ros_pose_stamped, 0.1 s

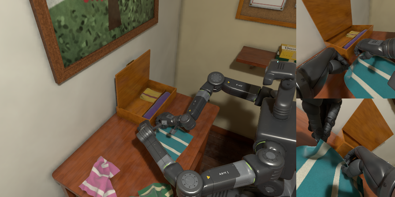R 618 27 22, 41 -9 -91, 89 -19 42, 9, tips 15 36 123, 21 59 124, 4 60 125, -13 58 122, -28 59 109. L 614 137 75, -14 -45 -88, -80 58 -17, 0, tips 10 -43 125, 19 -47 124, 3 -50 128, -12 -47 122, -28 -49 109. Camera 237 894 982, 37 -69 -62, -88 -47 0
right_pose: {position: {x: 0.6182, y: 0.0275, z: 0.0219}, orientation: {x: 0.761, y: 0.613, z: 0.134, w: 0.166}}
right_gripper: {position: 0.0090}
right_thumb: {thumb_x: 0.0155, thumb_y: 0.0356, thumb_z: 0.1232}
right_index: {index_x: 0.0210, index_y: 0.0592, index_z: 0.1244}
right_middle: {middle_x: 0.0039, middle_y: 0.0601, middle_z: 0.1248}
right_ring: {ring_x: -0.0127, ring_y: 0.0577, ring_z: 0.1217}
right_little: {little_x: -0.0278, little_y: 0.0592, little_z: 0.1090}
left_pose: {position: {x: 0.6145, y: 0.1370, z: 0.0753}, orientation: {x: 0.424, y: -0.873, z: 0.177, w: 0.164}}
left_gripper: {position: 0.0000}
left_thumb: {thumb_x: 0.0099, thumb_y: -0.0434, thumb_z: 0.1246}
left_index: {index_x: 0.0189, index_y: -0.0471, index_z: 0.1244}
left_middle: {middle_x: 0.0033, middle_y: -0.0503, middle_z: 0.1275}
left_ring: {ring_x: -0.0122, ring_y: -0.0470, ring_z: 0.1219}
left_little: {little_x: -0.0276, little_y: -0.0487, little_z: 0.1093}

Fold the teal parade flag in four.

right_pose: {position: {x: 0.6182, y: 0.0278, z: 0.0223}, orientation: {x: 0.761, y: 0.613, z: 0.134, w: 0.166}}
right_gripper: {position: 0.0137}
right_thumb: {thumb_x: 0.0155, thumb_y: 0.0330, thumb_z: 0.1241}
right_index: {index_x: 0.0210, index_y: 0.0607, index_z: 0.1251}
right_middle: {middle_x: 0.0039, middle_y: 0.0611, middle_z: 0.1251}
right_ring: {ring_x: -0.0127, ring_y: 0.0616, ring_z: 0.1217}
right_little: {little_x: -0.0278, little_y: 0.0641, little_z: 0.1090}
left_pose: {position: {x: 0.6145, y: 0.1369, z: 0.0753}, orientation: {x: 0.424, y: -0.873, z: 0.177, w: 0.165}}
left_gripper: {position: 0.0002}
left_thumb: {thumb_x: 0.0177, thumb_y: -0.0678, thumb_z: 0.1146}
left_index: {index_x: 0.0196, index_y: -0.0351, index_z: 0.1186}
left_middle: {middle_x: 0.0047, middle_y: -0.0406, middle_z: 0.1224}
left_little: {little_x: -0.0270, little_y: -0.0490, little_z: 0.1092}
